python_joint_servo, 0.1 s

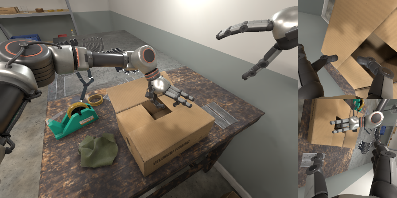R joints -19 133 24 104 -16 47 126, 542 -202 416, 32 64 -70, 31 63 71, 126, tips 0 -76 145, 23 74 147, 0 74 147, -23 74 147. L joints 103 21 -112 78 -43 61 110, 553 -30 171, -20 -49 -85, 31 79 -53, 43, tips 0 32 129, 23 -103 129, 0 -30 130, -23 -101 131. Torso joints 701. Head 7 40. Camera 134 10 561, 76 9 -64, 12 -99 0
right.servo_j([-0.328, 2.314, 0.417, 1.813, -0.272, 0.828, 2.203])
right.gripper.move(0.126)
right.move_thumb(0.000, -0.076, 0.145)
right.move_index(0.023, 0.074, 0.147)
right.move_middle(0.000, 0.074, 0.147)
right.move_ring(-0.023, 0.074, 0.147)
left.servo_j([1.802, 0.358, -1.962, 1.367, -0.749, 1.073, 1.928])
left.gripper.move(0.043)
left.move_thumb(0.000, 0.032, 0.129)
left.move_index(0.023, -0.103, 0.129)
left.move_middle(0.000, -0.030, 0.130)
left.move_ring(-0.023, -0.101, 0.131)
torso.move(0.701)
head.move(0.118, 0.697)

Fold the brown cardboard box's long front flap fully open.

right.servo_j([-0.329, 2.313, 0.417, 1.813, -0.273, 0.827, 2.202])
left.servo_j([1.769, 0.352, -1.997, 1.379, -0.746, 1.016, 1.896])
left.gripper.move(0.044)
left.move_middle(0.000, -0.030, 0.131)
left.move_ring(-0.023, -0.103, 0.128)
